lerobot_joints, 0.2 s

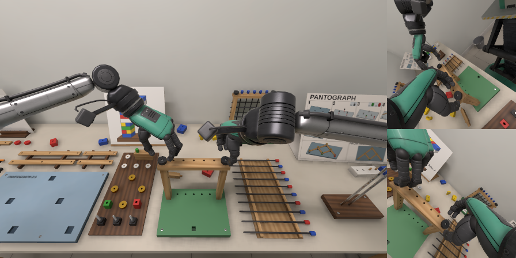R joints 87 54 -83 133 53 -80 70, 422 -92 1014, 0 0 -100, 98 18 0, 40, tips 15 20 124, 24 74 125, 7 74 125, -10 40 63, -21 40 56. L joints 85 51 -78 105 114 -72 -53, 422 89 1016, 0 0 -100, 22 98 0, 38, tips 15 -20 124, 23 -74 125, 6 -74 125, -10 -40 62, -21 -40 55. Torso joints 290. Base. Head 0 35. Camera 123 0 1354, 77 0 -64, 0 -100 0
{"right_j1.pos": 87.5, "right_j2.pos": 54.0, "right_j3.pos": -83.3, "right_j4.pos": 132.9, "right_j5.pos": 52.8, "right_j6.pos": -80.2, "right_j7.pos": 70.3, "right_grip.pos": 41, "right_thumb_x.pos": 14.6, "right_thumb_y.pos": 19.7, "right_thumb_z.pos": 124.1, "right_index_x.pos": 24.1, "right_index_y.pos": 74.4, "right_index_z.pos": 125.2, "right_middle_x.pos": 6.5, "right_middle_y.pos": 74.1, "right_middle_z.pos": 125.2, "right_ring_x.pos": -9.7, "right_ring_y.pos": 40.2, "right_ring_z.pos": 62.6, "right_little_x.pos": -21.4, "right_little_y.pos": 39.5, "right_little_z.pos": 56.1, "left_j1.pos": 84.6, "left_j2.pos": 51.0, "left_j3.pos": -77.9, "left_j4.pos": 104.6, "left_j5.pos": 114.0, "left_j6.pos": -72.1, "left_j7.pos": -53.3, "left_grip.pos": 40, "left_thumb_x.pos": 15.4, "left_thumb_y.pos": -20.4, "left_thumb_z.pos": 124.2, "left_index_x.pos": 23.2, "left_index_y.pos": -73.5, "left_index_z.pos": 125.2, "left_middle_x.pos": 6.4, "left_middle_y.pos": -73.9, "left_middle_z.pos": 125.2, "left_ring_x.pos": -9.8, "left_ring_y.pos": -40.4, "left_ring_z.pos": 61.8, "left_little_x.pos": -21.4, "left_little_y.pos": -39.7, "left_little_z.pos": 55.2, "t1.pos": 289.6, "forward.pos": 0.0, "left.pos": 0.0, "turn_left.pos": 0.0, "pan.pos": 0.0, "tilt.pos": 35.4}

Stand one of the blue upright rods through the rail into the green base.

{"right_j1.pos": 88.7, "right_j2.pos": 54.5, "right_j3.pos": -81.6, "right_j4.pos": 132.7, "right_j5.pos": 56.0, "right_j6.pos": -79.7, "right_j7.pos": 66.8, "right_grip.pos": 42, "right_thumb_x.pos": 15.3, "right_thumb_y.pos": 19.6, "right_thumb_z.pos": 124.2, "right_index_x.pos": 24.1, "right_index_y.pos": 74.5, "right_index_z.pos": 125.2, "right_middle_x.pos": 6.5, "right_middle_y.pos": 74.3, "right_middle_z.pos": 125.1, "right_ring_x.pos": -9.7, "right_ring_y.pos": 40.8, "right_ring_z.pos": 64.1, "right_little_x.pos": -21.5, "right_little_y.pos": 39.1, "right_little_z.pos": 59.0, "left_j1.pos": 85.8, "left_j2.pos": 51.7, "left_j3.pos": -77.1, "left_j4.pos": 105.7, "left_j5.pos": 113.9, "left_j6.pos": -72.0, "left_j7.pos": -49.9, "left_grip.pos": 40, "left_thumb_x.pos": 15.6, "left_thumb_y.pos": -20.0, "left_thumb_z.pos": 124.2, "left_index_x.pos": 23.1, "left_index_y.pos": -73.9, "left_index_z.pos": 125.2, "left_middle_x.pos": 6.3, "left_middle_y.pos": -74.0, "left_middle_z.pos": 125.1, "left_ring_x.pos": -9.9, "left_ring_y.pos": -40.4, "left_ring_z.pos": 63.8, "left_little_x.pos": -20.7, "left_little_y.pos": -38.1, "left_little_z.pos": 57.1, "t1.pos": 289.6, "forward.pos": -0.1, "left.pos": 0.0, "turn_left.pos": 0.0, "pan.pos": -0.1, "tilt.pos": 35.4}
